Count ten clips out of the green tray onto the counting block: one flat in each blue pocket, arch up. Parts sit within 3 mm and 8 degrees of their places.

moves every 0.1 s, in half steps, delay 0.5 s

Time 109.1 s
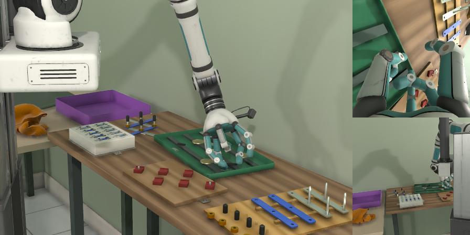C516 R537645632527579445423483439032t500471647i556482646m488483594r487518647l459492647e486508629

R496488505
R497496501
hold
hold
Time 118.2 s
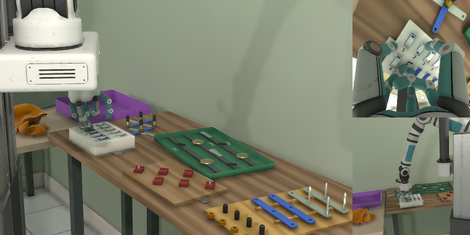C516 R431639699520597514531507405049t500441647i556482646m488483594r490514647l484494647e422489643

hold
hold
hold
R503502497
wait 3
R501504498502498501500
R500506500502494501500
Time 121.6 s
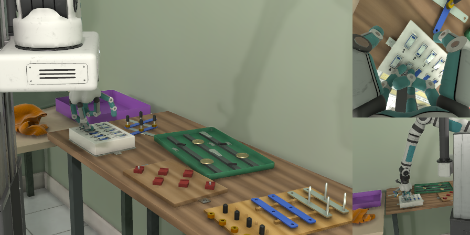C516 R431639699520597515534508406074t500405639i580474642m488483594r489516647l482494647e423489643

R560502452499468508500t500493496i505498498
R552504457498472510500t500491495i506498498
R544506461500476511500t500492494
R540506466498480510500t500492494i505499498
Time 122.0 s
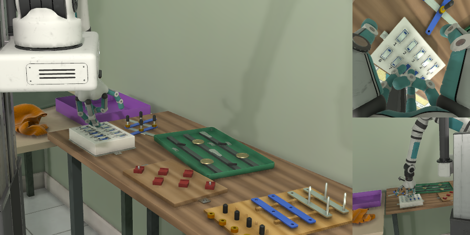C516 R438636694517596520548510413080t500396637i590471639m488483594r488516647l481494647e427483640

R540506468498480510500t500492493i505499498
R540506468497480509500i505498498
R542506467495480509500i504498498
R549508465492476510500i505498498
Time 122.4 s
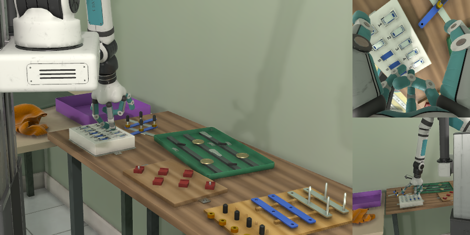C516 R450635686506597523566513426087t500385632i597468637m488483594r488516647l481494647e439479637

R559508462490472509500i504499497
R566508460488468508500
R569508464485464505500i501500499
R571508464483462500500
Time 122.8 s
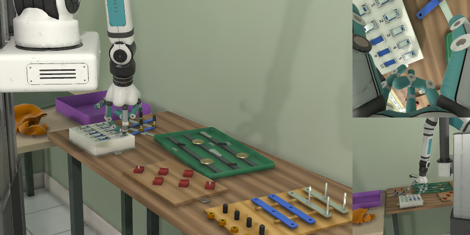C516 R460636679495598521576518437093t500376624i604466634m488483594r488516647l481494647e453479634

R573504469481460495500
R574502474478456490500
R576502479474454484500
R576502485472452479500
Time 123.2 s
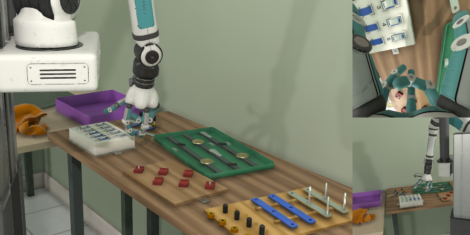C516 R471637672485598512586519452093t500376624i608465632m488483594r488516647l481494647e462481631

R571502492471452474500
R556504497475458476500
R538510501480470480500
R519512501487482489500
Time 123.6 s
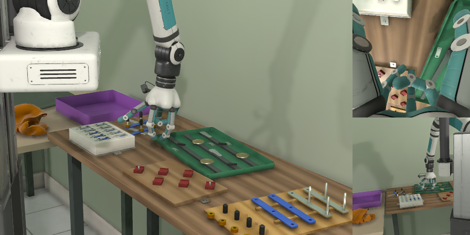C516 R489638665490599490598508482093t500376624i608465632m488483594r488516647l481494647e470486630

R504512501
R498506499
hold
hold
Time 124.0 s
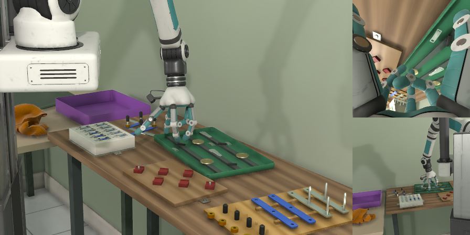C516 R503639663511595472599492511093t500376624i608465632m488483594r488516647l481494647e470492634

hold
hold
hold
hold
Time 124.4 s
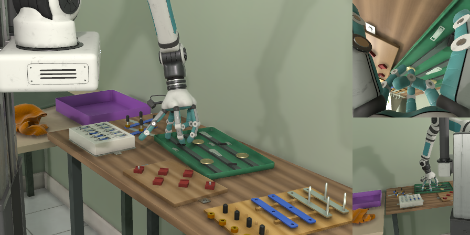C516 R504640664514595471599490514093t500376624i608465632m488483594r488516647l481494647e469494635

R496500499
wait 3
R502502490
R507502481
R508504479
R506508483
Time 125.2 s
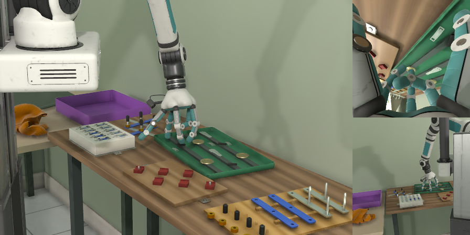C516 R504640664514595471598490514093t500376624i608465632m488483594r488516647l481494647e469494635

R502518488
R501526492
R500528496
R500526496
hold
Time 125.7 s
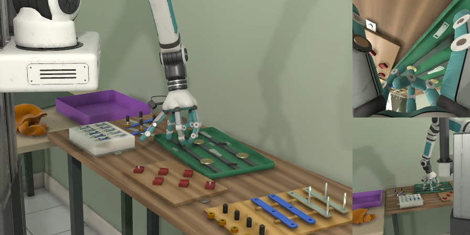C516 R505641661514595471598490514093t500376624i608465632m488483594r488516647l481494647e471494634

R499506497
hold
hold
Ri499500501
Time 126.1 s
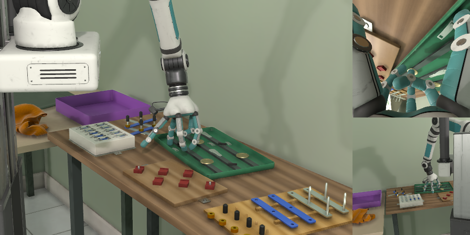C516 R506645660513595470599490514093t500376624i608465632m488483594r488516647l481494647e472497635

hold
R499502497499498497500i498500502
R504500495499494497500
R512500492498488499500
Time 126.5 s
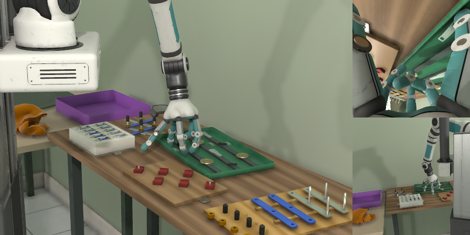C516 R506647660513595471599490514093t500376624i609465631m488483594r488516647l481494647e472499636

R524500492498476499500
R534502495498466499500i497501502
R537502499498462499500i499501501
R536502501499460497500i499501500
R534500506501460498500
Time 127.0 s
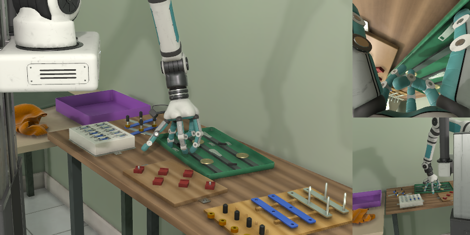C516 R507646659515595472598490519093t500376624i609464632m488483594r488516647l481494647e472498635

R529500509500462500500
R517500506498476499500i497501502
Ri499500501
R498490499501500498500i499499501
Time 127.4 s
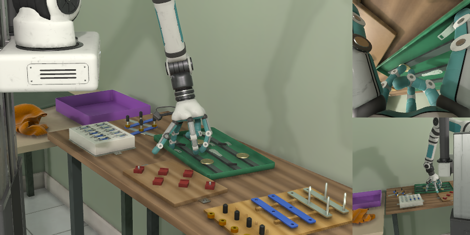C516 R515647659522595477589490544093t500376624i610465631m488483594r488516647l481494647e475498634

R499480497
R496476499i500499500
R493478502i501500500
R485484507
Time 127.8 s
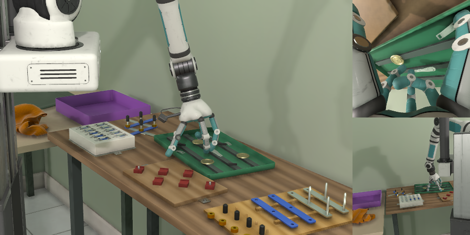C516 R519646661526595480580491559093t500376624i608465632m488483594r488516647l481494647e476498633

R479490511
R481496510
R487500506
R493500502
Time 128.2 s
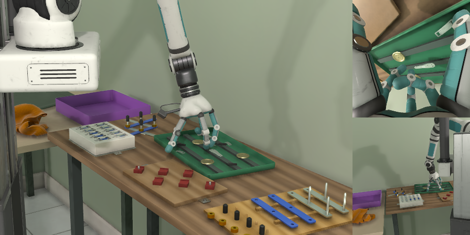C516 R519642661526595481580490559093t500376624i608464632m488483594r488516647l481494647e475494632

hold
hold
hold
R498498489500514500500
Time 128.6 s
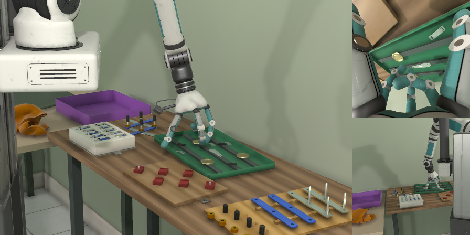C516 R515641664526595481580490559093t500376624i609464632m488483594r488516647l481494647e472493633

R497496480500530500500
R493494472500544500500
R492496469500552500500
R490500475500548500500
R491504484500536500500
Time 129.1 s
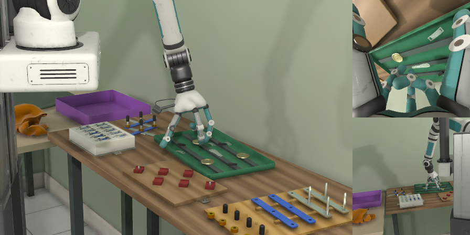C516 R515640664526595480581490558093t500376624i609464632m488483594r488516647l481494647e472493633

R493504489500522500500
R496504494500512500500
hold
hold
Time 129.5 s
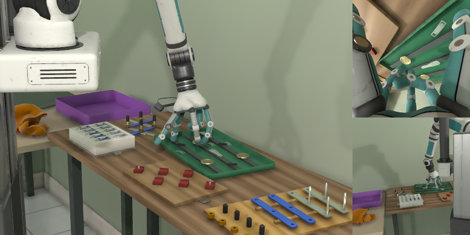C516 R514639658518595473595490529093t500376624i609464632m488483594r488516647l481494647e474493632

R499500497
hold
hold
hold
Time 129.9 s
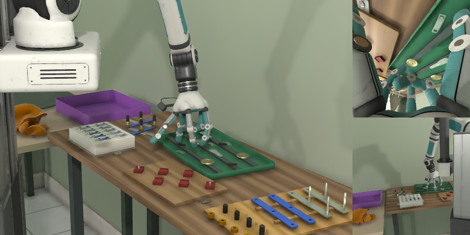C516 R513640656514595471598490515093t500376624i609464632m488483594r488516647l481494647e475494632

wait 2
R500514489
R502528484
R501532485
R500526494
R499516497
hold
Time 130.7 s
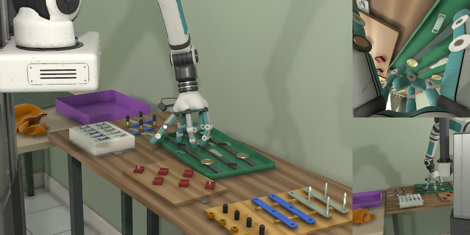C516 R513641656514595471598490514093t500376624i609464632m488483594r488516647l481494647e475494632

Ri500500499
Ri500501499
Ri499501500
Ri498502501
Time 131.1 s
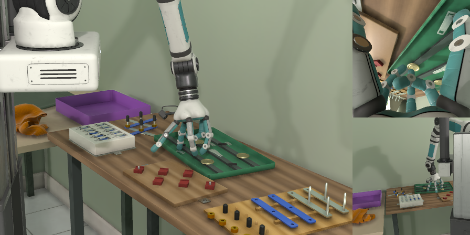C516 R513646654514595471598490515093t500376624i609464632m488483594r488516647l481494647e477498632

Ri500501500
R497500497500496500500i502500499
R500500496500492500500i504498497
R509502499501478498500i502498499
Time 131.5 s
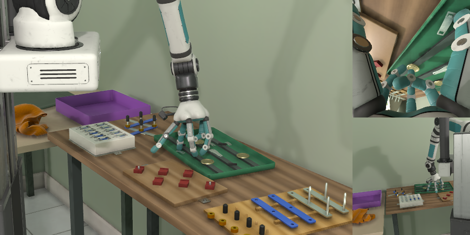C516 R513646654514595471598490515093t500376624i608465632m488483594r488516647l481494647e477498632

R520502503501462498500i500499500
R525500507500456500500i498500501
R526500510498454499500i496501503
R526500512498454499500
R522500515500454500500
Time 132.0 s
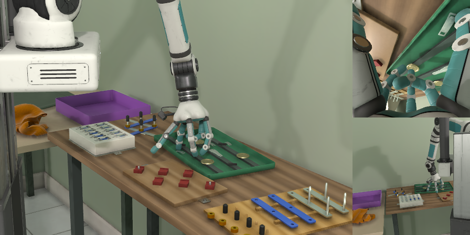C516 R514646654516595472597490522093t500376624i611464630m488483594r488516647l481494647e477498632

R521500518501456498500
R518500520501458498500i498500502
R510502512501474498500
R503500503i499500501
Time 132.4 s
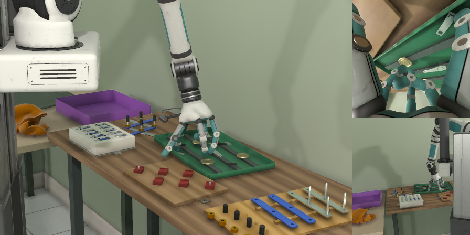C516 R519646656524595478586490549093t500376624i609465631m488483594r488516647l481494647e477497632

R498490499500498500500
R496480499i499499501
R494476498i500499500
R490478498i501500499
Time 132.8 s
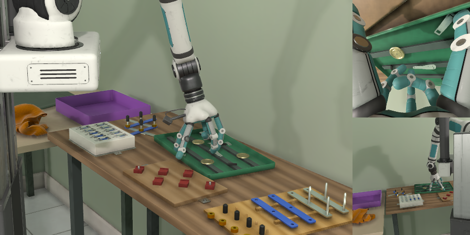C516 R524646661530595486566490574093t500376624i609465632m488483594r488516647l481494647e478497631

R478484502
R468490505
R470498506
R480500503
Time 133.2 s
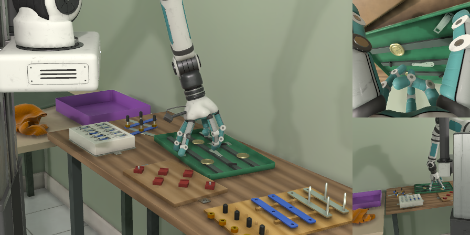C516 R524643661530595487566490575093t500376624i608464633m488483594r488516647l481494647e477494630

R489500500
hold
hold
hold
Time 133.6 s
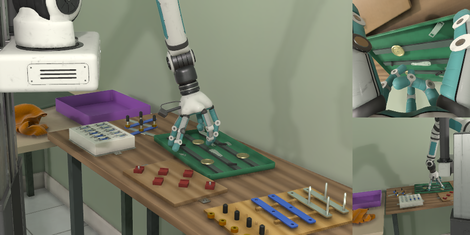C516 R519640662530595487566490575093t500376624i609465632m488483594r488516647l481494647e474491631

R489496500500498506500
R477492504499496515500
R469496510502492524500
R462504511504490529500
R462510511507490532500
